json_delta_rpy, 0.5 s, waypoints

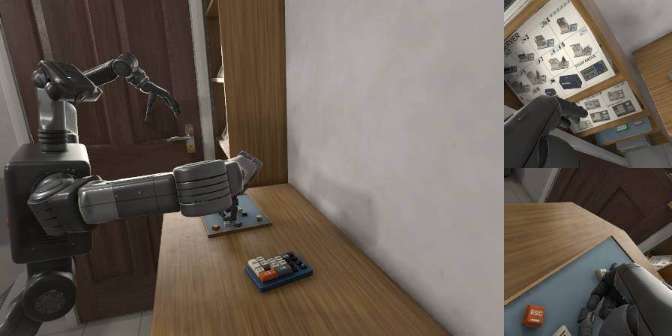R 472 -122 9, 0 0 -100, -14 99 0, 5, tips 17 32 107, 18 60 108, 7 43 74, -10 40 66, -21 39 59. L 407 274 310, 0 0 -100, -100 0 0, 96, tips 15 12 123, 21 -106 124, 4 -106 125, -13 -107 122, -28 -104 102. Base. Camera 118 -959 451, 46 84 -29, 87 -49 -5

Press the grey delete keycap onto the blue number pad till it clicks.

{"right": {"position": {"x": 0.1, "y": -0.1, "z": -0.3}, "rotation": {"roll": 0.1, "pitch": -0.3, "yaw": -0.3}, "grip": 0.00, "thumb": {"thumb_x": 1.5, "thumb_y": 11.3, "thumb_z": -4.9}, "index": {"index_x": 2.2, "index_y": -10.7, "index_z": -5.3}, "middle": {"middle_x": 0.0, "middle_y": 0.0, "middle_z": -5.2}, "ring": {"ring_x": 0.1, "ring_y": -0.1, "ring_z": -5.8}, "little": {"little_x": 1.1, "little_y": 1.0, "little_z": -4.9}}, "left": {"position": {"x": 0.3, "y": 0.6, "z": -0.2}}, "base": {"forward": -0.2, "left": -0.1, "turn_left": 0.0}}
